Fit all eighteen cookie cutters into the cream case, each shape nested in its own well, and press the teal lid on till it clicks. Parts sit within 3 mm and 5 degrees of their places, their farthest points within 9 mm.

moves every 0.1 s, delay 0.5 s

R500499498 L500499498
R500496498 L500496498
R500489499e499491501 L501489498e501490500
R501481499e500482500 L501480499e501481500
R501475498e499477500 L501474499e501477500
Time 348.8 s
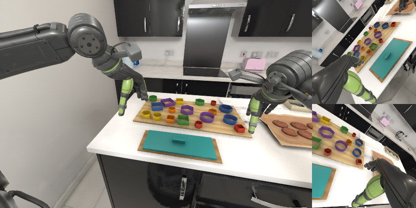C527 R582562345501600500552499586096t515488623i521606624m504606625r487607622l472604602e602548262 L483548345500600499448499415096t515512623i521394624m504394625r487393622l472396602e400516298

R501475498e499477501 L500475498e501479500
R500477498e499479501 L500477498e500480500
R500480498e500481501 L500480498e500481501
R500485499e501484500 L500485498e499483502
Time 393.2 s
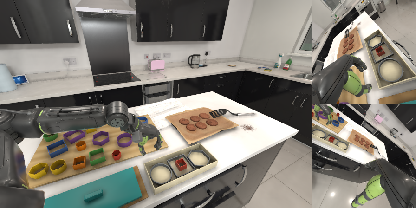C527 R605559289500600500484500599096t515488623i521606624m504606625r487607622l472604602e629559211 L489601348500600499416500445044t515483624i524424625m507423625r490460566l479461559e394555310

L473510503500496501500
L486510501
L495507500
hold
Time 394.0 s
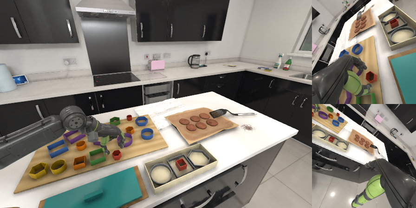C527 R605559289500600500484500599096t515488623i521606624m504606625r487607622l472604602e629559212 L456606354500600499426500432044t515483624i524424625m507423625r490460566l479461560e383569288

L501498498
hold
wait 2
L502503499501500500500
L504508499501501500500
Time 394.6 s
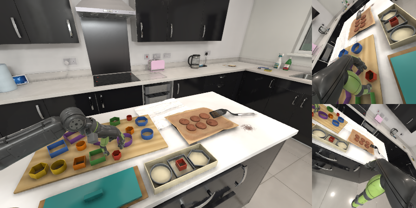C527 R605559289500600500484500599096t515488623i521606624m504606625r487607622l472604602e629559211 L456607354500600500426500432044t515483624i524424625m507423625r490460566l479461560e383569288

L503512499
L501513499t500494500i500506500m500506500
L500510499t500498500i500501500m500501500
L499505499t500494499i500503499m500503499r500500499l500500499
L500501499t500496500i500505500m500505500r499500500l501500500
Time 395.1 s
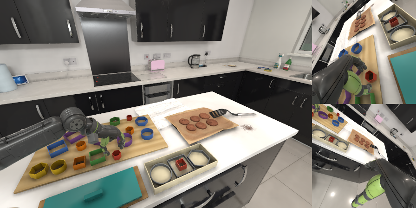C527 R605559289500600500484500599096t515488623i521606624m504606625r487607622l472604602e629559212 L457608354500600500426500433044t515483624i524424625m507423625r490460566l479461560e383569288

Li500504500m500505500r500500501
Lt500498501i500503501m500504501r500500501
Lt500501500i500499500m499500500
Lt500496499i500502499m500502499r500500499l500500499
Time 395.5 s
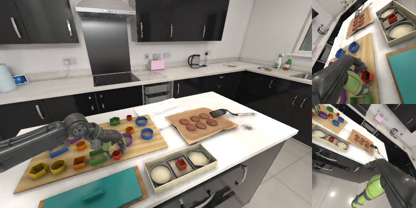C527 R605559289500600500484500599096t515488623i521606624m504606625r487607622l472604602e629559211 L457613354500600500426500433038t515479624i524426625m507426625r490460566l479461560e382569288

Lt501491498i500504499m500504498r500500497l500500497
hold
Lr500500497l501500497
Li499504499r500500497l501499497
Lr500500497
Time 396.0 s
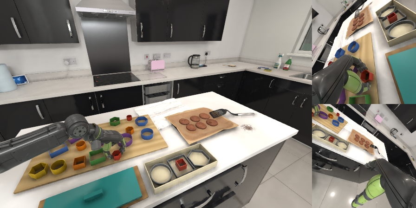C527 R605559289500600500484500599096t515488623i521606624m504606625r487607622l472604602e629559212 L457613354500600500426500433033t515477625i524430625m506430626r490460566l479461560e382568288

Lr500500497l500500498
L500498499r500500497l500500498
L500493499
L500485498r500499497l500499498
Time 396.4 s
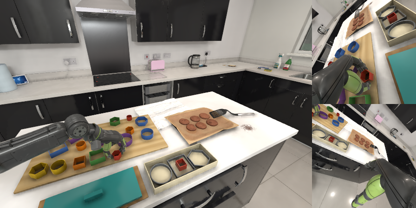C527 R605559289500600500484500599096t515488623i521606624m504606625r487607622l472604602e629559211 L457613354500600500426500433030t515476624i524431625m507431625r490460562l479461556e382568288

L504474498e502501505
L511467498500501500500e504497512
L527472498500503500500
L543483498500505500500r499499499l500499499
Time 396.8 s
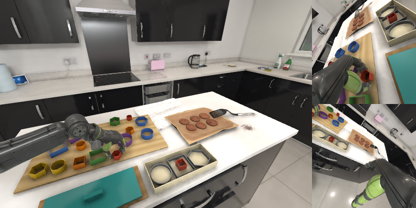C527 R605559289500600500484500599096t515488623i521606624m504606625r487607622l472604602e629559211 L457612354500600500426500433030t515476624i524431625m507431625r490460559l479460553e383568288

L552492499500505500500
L554497498500505500500
L553498498500505499500r500498499
L552498498500506499500
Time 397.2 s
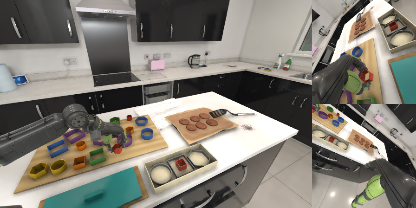C527 R605559289500600500484500599096t515488623i521606624m504606625r487607622l472604602e629559212 L463601354500600500424500435030t515476624i524431625m507431625r490459557l479460552e385566294

L553498497500506499500e539473535
L553499497501505499500
L552498497501505499500
L552499497500505499500
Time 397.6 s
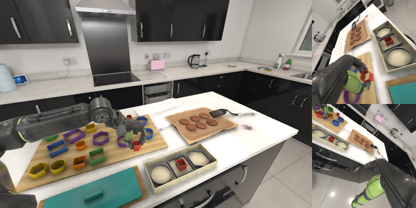C527 R605559289500600500484500599096t515488623i521606624m504606625r487607622l472604602e629559211 L486599353499600500419500441030t515476624i524431625m507431625r490458556l478459551e395554311

L552498497500506499500
L552499497500506500500e550487519
L551500497500505500500e549488515
L548502498500505499500
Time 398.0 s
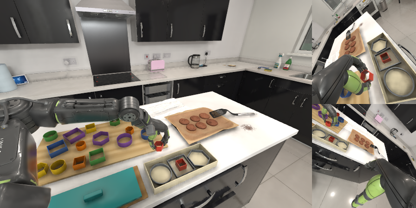C527 R604559289500600500484500599096t515488623i521606624m504606625r487607622l472604602e628559211 L509599352500600500415500448030t515476624i524431625m507431625r490457556l478459551e413543325

L541505498501504499500
L530509498501503499500
L517509499
L506508499
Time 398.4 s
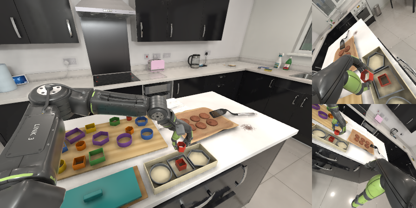C527 R604559289500600500484500599096t515488623i521606624m504606625r487607622l472604602e628559211 L531599352499600499411499455030t515476624i524431625m507431625r490457556l478459551e435538334

L500505500
hold
hold
L499498499
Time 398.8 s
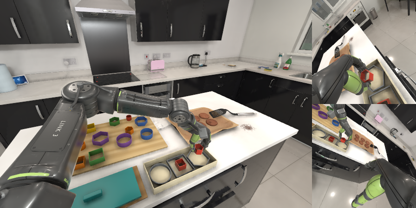C527 R604559289500600500484500599096t515488623i521606624m504606625r487607622l472604602e628559211 L546603351500600500408500460030t515476624i524431625m507431625r490457556l478459551e448539337

hold
hold
L498499500
hold
hold
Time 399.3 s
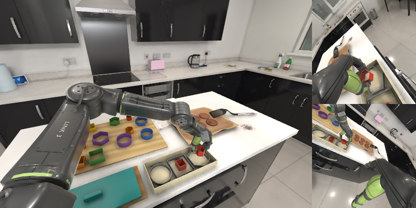C527 R604559289500600500484500599096t515488623i521606624m504606625r487607622l472604602e628559211 L546605351500600500409500459030t515476624i524431625m507431625r490457556l478459551e449540337

hold
L499501500499500501500t500492499
L499503501
L500508501499500501500
L500512500
L499514499e505503501
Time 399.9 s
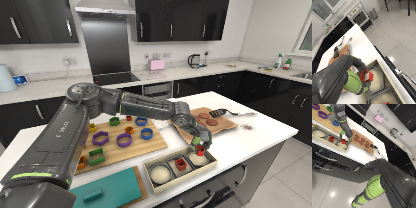C527 R604559289500600500484500599096t515488623i521606624m504606625r487607622l472604602e628559211 L546604351500600500409500459030t515476624i524431625m507431625r490457556l478459551e449540337

L499515499
L499513500
L499510500
L499505499
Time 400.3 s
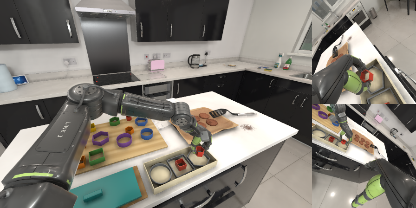C527 R604559289500600500484500599096t515488623i521606624m504606625r487607622l472604602e628559211 L546607352499600499409498459030t515476624i524431625m507431625r490457556l478459551e450542337

hold
hold
hold
Lt500496499i500502500m500502500
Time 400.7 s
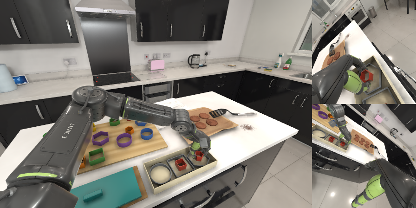C527 R604559289500600500484500599096t515488623i521606624m504606625r487607622l472604602e628559211 L546614352499600499409498460030t515476624i524431625m507431625r490457556l478459551e451543338

Lt500499500i500501500m500501500
Lt500502500i500498500m500498500
Lt500504500i500496500m500496500
hold
Lt500503500i500499500m500498500r500501501l500501501
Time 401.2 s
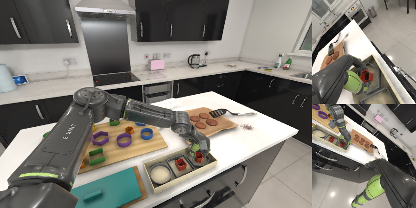C527 R604559289500600500484500599096t515488623i521606624m504606625r487607622l472604602e628559211 L546615352499600499409498460030t515476624i524431625m507431625r490457556l478459551e451544338

Lr500501502l501502503
Li500501500r500503503l501502503
L499495500t501503500i500497500m500497500r500502506l500501504
L499489500t501502500r500501504
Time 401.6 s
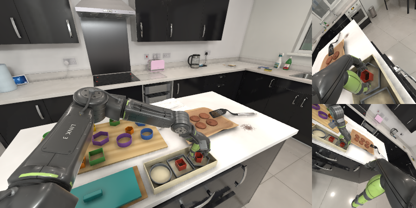C527 R604559289500600500484500599096t515488623i521606624m504606625r487607622l472604602e628559211 L546615352499600499409498460036t514478625i524428625m507428625r490457556l478459551e451544338

L496480502500499500500r500500503l500500502
L490470505500497500500r500500502l501500502
L480469514500494500500r500501503
L468479525500490500500r500500502l500500502e475493495
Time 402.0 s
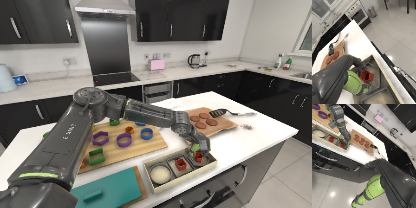C527 R604559289500600500484500599096t515488623i521606624m504606625r487607622l472604602e628559211 L546615352499600499409498460038t514480625i524428625m507427625r490459558l479461553e451544338

L460490532500487500500r500500502l500500502e471496494
L457496534500486500500r500500502
L457499535500486500500l501500502
L458499535500486500500r500500501
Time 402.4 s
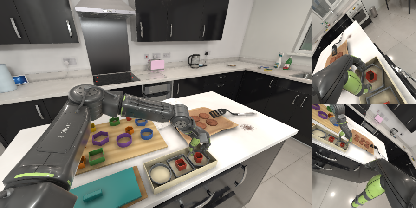C527 R604559289500600500484500599096t515488623i521606624m504606625r487607622l472604602e628559211 L543605354499600499410498457043t515482625i524424625m507424625r490460563l479461557e446540336

L458499534501487500500e480504494
L458499534501487500500e481502493
L459499533500486500500e484504494
L459499533500486500500e486506495
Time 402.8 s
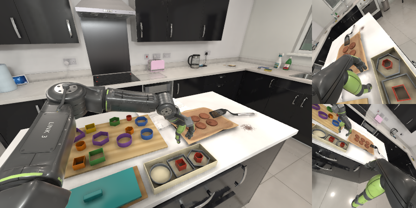C527 R604559289500600500484500599096t515488623i521606624m504606625r487607622l472604602e628559211 L527601368499600499420499440043t515482625i524424625m507424625r490460566l478461559e433540334

L458499533501486500500e489504496
L458499534501486501500e492504497
L458499533500487501500e495503498
L459499533500487500500e498502499
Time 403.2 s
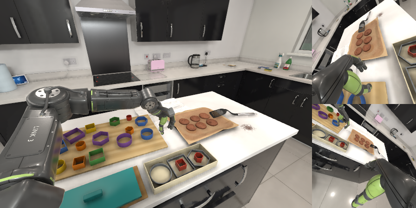C527 R604559289500600500484500599096t515488623i521606624m504606625r487607622l472604602e628559211 L509601384500600499434499425043t515482625i524424625m507424625r490460566l479461560e424542331

L459499533501486500500
L459499533501486500500
L459500533500486500500
L460501532500487500500
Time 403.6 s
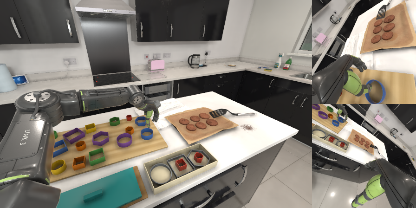C527 R604559289500600500484500599096t515488623i521606624m504606625r487607622l472604602e629559211 L491601399500600499452499412043t515482625i524424625m507424625r490460566l479461560e420544329

L464504529501488501500
L471507524501490501500e515504506
L480509516501493500500
L490509507501496500500
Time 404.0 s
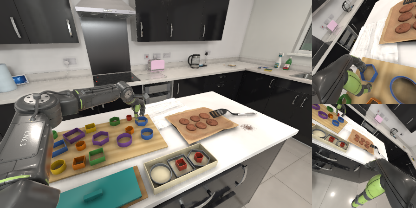C527 R604559289500600500484500599096t515488623i521606624m504606625r487607622l472604602e629559211 L472601415501600499471499404043t515482625i524424625m507424625r490460566l479461560e421546330

L496507501
hold
L500499499
hold
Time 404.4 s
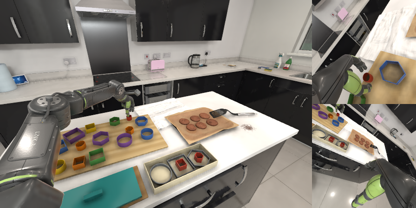C528 R604559289500600500484500599096t515488623i521606624m504606625r487607622l472604602e629559211 L458604427500600499487499401043t515482625i524424625m507424625r490460566l479461560e426548332

hold
L502503498
L503508498500500501500
L502511498
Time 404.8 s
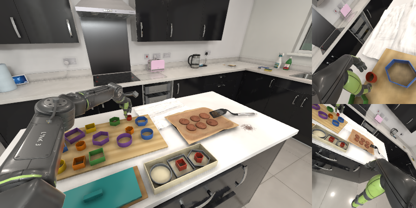C528 R604559289500600500484500599096t515488623i521606624m504606625r487607622l472604602e629559211 L456606428500600500489500401043t515482625i524424625m507424625r490460566l479461560e426549333

L500511498t500495500i500505500m500506500
L500508498i500510500m500510500
L500504498t500495500i500504500m500505500
Lt500495500i500505500m500505500
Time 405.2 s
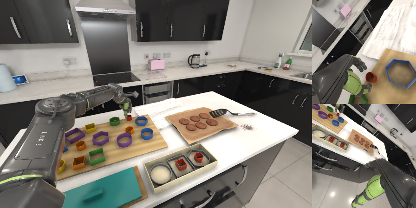C528 R604559289500600500484500599096t515488623i521606624m504606625r487607622l472604602e629559211 L456608429500600500489500401043t515482625i524424625m507424625r490460566l479461560e427550333

Lt500499500i500501500m500501500
Lt500496499i500503499m500503499r500500499l500500499
Lt501492498i499504499m499503499r500500497l500500497
hold
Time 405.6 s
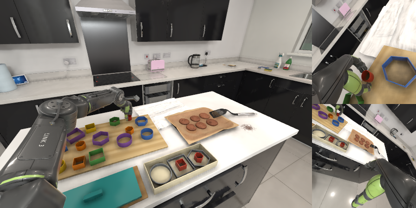C528 R604559289500600500484500599096t515488623i521606624m504606625r487607622l472604602e629559211 L457613428499600500489500401033t515478625i524431625m507431625r490460566l479461560e427552333

Lt501492498i499505499m500504499r500500497l501500497
Li500506499r500500497l501499497
L501498498t500495499m500503499r500500497
Lt500496500i500505500m500501500r500500497l500500498
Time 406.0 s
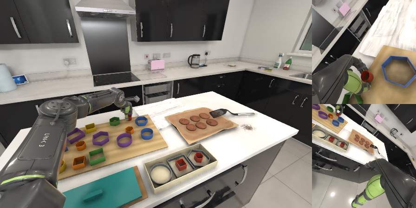C528 R604559289500600500484500599096t515488623i521606624m504606625r487607622l472604602e629559211 L457613428499600500489500401030t515477624i524432625m507433625r490460566l479461559e427552333

Lr500499498l500500498
Lt500494499i499503499l500499498
Ll500499499
L500495498t501494499r499499499
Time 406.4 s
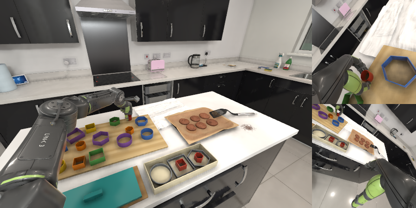C528 R604559289500600500484500599096t515488623i521606624m504606625r487607622l472604602e629559211 L457613428499600500489500401028t515476624i524432625m506434625r490460562l479460555e427552333

L500489498
L502479496
L504468491500502500500
L510467479500505500500
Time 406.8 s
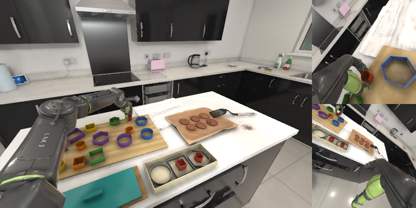C528 R604559289500600500484500599096t515488623i521606624m504606625r487607622l472604602e629559211 L457613428499600500489500401028t515476624i524432625m506434625r491459559l479459553e427552333

L517477464500508500500e474486485
L522488454500510500500e471490482
L524495451500511500500t501494499i499505499m500502499r500499499
L525499450500512500500t501493498m500503499l500499499
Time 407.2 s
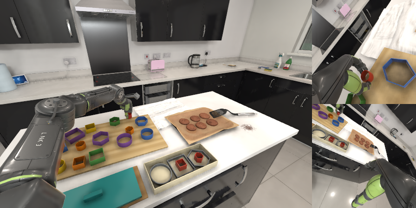C528 R604559289500600500484500599096t515488623i521606624m504606625r487607622l472604602e629559211 L458605427499600500488500401028t515476624i524432625m506434625r490459559l479459553e425548332

L525499451500512500500t501492498r500499498
L525499451499512500500r500499498l500499499
L525499450499512500500i500506499l500500499
L524499450499512500500t500493499
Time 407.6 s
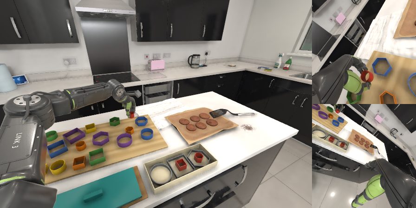C527 R604559289500600500484500599096t515488623i521606624m504606625r487607622l472604602e629559211 L467599409499600501474500403028t515476624i524432625m506434625r490459559l479459553e413545325

L524499450499512500500e493501494
L525499451500512499500e495498495
L525500451500511499500
L525500451499511500500
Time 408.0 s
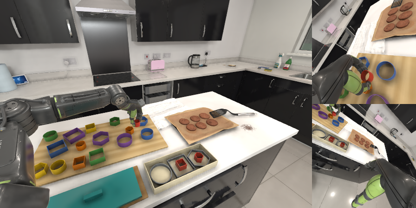C527 R604559289500600500484500599096t515488623i521606624m504606625r487607622l472604602e629559211 L477599387499600501457500410028t515476624i524432625m506434625r490457557l478458552e405547320

L525499450499512500500
L525500451499512500500
L524501452499512500500
L522504456500510500500e513491509
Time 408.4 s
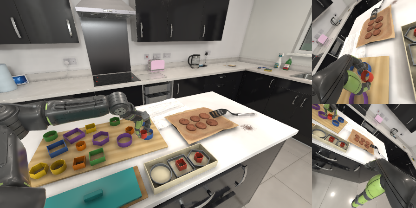C527 R604559289500600500484500599096t515488623i521606624m504606625r487607622l472604602e629559211 L488599366500600501442501419028t515476624i524433625m506435625r490457556l478458551e402548317

L518508463500508500500e513491509
L512510475499506499500t502493499i499504499m500502499
L506511487499504499500t502494499m500501499
L502508495t501495499m500501500r500500501l501500501
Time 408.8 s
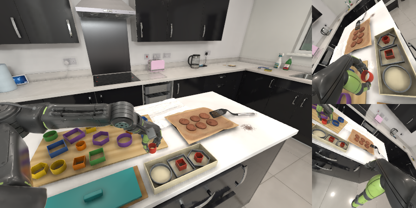C527 R604559289500600500484500599096t515488623i521606624m504606625r487607622l472604602e629559211 L499599345500600500428500430028t515476624i524433625m506435625r490457556l478458551e405546320

L500503498i499504499
Ll501501501
hold
hold
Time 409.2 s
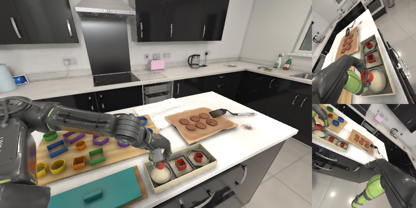C527 R604559289500600500484500599096t515488623i521606624m504606625r487607622l472604602e628559211 L504604333500600500422500437028t516476624i524432625m506435624r490457556l478458551e409544323

hold
hold
L499499501
hold
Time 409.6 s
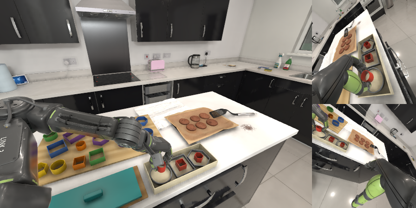C527 R604559289500600500484500599096t515488623i521606624m504606625r487607622l472604602e628559211 L505605333500600500422500438028t515477624i524432625m506435625r490457557l479459552e409545323

hold
L499500499
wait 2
L499501500
L499503500500500499500
L499507500
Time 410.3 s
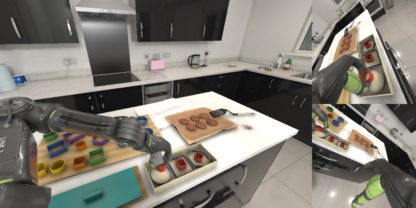C527 R604559289500600500484500599096t515488623i521606624m504606625r487607622l472604602e629559211 L505605333500600500422500438028t515477624i524432625m506435625r490457557l479459552e409545323

L499511500
L500515500
L500516499
L500513499
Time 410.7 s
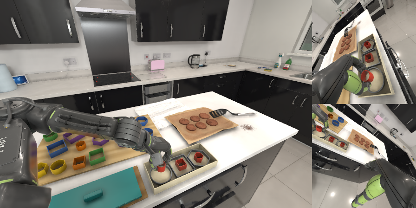C527 R604559289500600500484500599096t515488623i521606624m504606625r487607622l472604602e628559211 L504605334501600500422500438028t515477624i524432625m506435625r490457557l479459552e408545323

L499510499
L499505499
hold
hold
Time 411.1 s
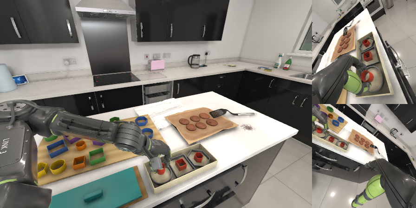C527 R604559289500600500484500599096t515488623i521606624m504606625r487607622l472604602e629559211 L504611334501600499422501438028t515477624i524432625m506435625r490457557l479459552e409548323

Lt500497500i500502500
Lt500501500i500501500m500501500
Lt500502500i500498500m500498500
Lt500504500i500496500m500495500
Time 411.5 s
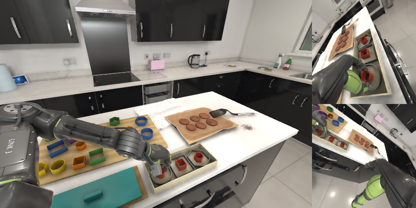C527 R604559289500600500484500599096t515488623i521606624m504606625r487607622l472604602e629559211 L504615334501600499422501438028t515477624i524432625m506434625r490457557l479459552e409549324

Li500496500
Lt500501500i500497500m500494500r500501502l500501501
Li500498500r500502503l500500503
Lr500502504l500501503
L500496499t500501500i500498500m500498500r500502504
L500490499m500498500l500500502
